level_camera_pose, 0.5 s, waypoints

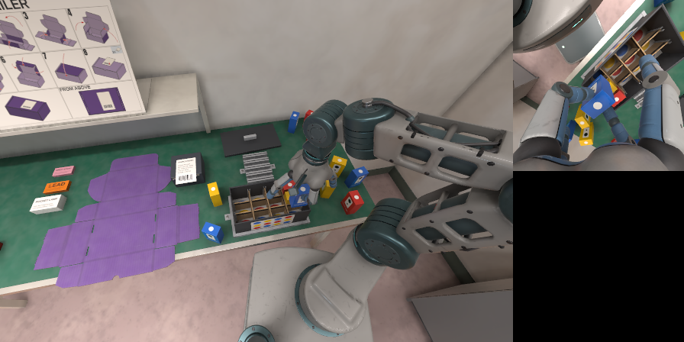R 136 540 300, 0 100 1, -19 -1 98, 27, tips 0 -23 156, 97 0 156, 0 23 156, -97 0 156. Base. Head 6 56. Camera 743, 0 83 56, 100 0 0
R534635325500600501481499598027t500500500i500500500m500500500r500500500 B500500500 E500500

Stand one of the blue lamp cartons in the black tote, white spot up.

R535639324500600500481500598013t500511495m500485493
